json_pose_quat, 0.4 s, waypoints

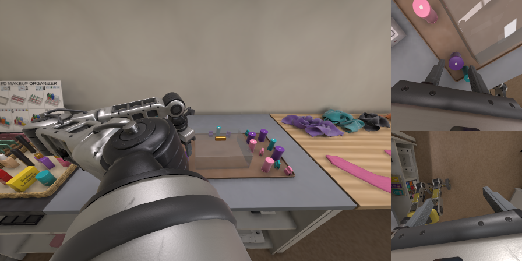R 281 -412 1224, 0 0 -100, 0 -100 0, 110. L 149 470 898, 12 6 -99, 45 -89 0, 53. Base. Head 71 36. Camera 68 83 1273, 26 77 -58, 95 -32 0
{"right": {"position": [0.281, -0.412, 1.224], "rotation": [0.000, -1.000, 0.000, 0.000], "gripper": 0.110}, "left": {"position": [0.149, 0.470, 0.898], "rotation": [0.017, -0.970, -0.233, -0.066], "gripper": 0.053}, "base": [0.000, 0.000, 0.000], "head": [1.243, 0.621]}

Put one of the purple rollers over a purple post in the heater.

{"right": {"position": [0.281, -0.412, 1.223]}, "left": {"position": [0.148, 0.471, 0.856]}}
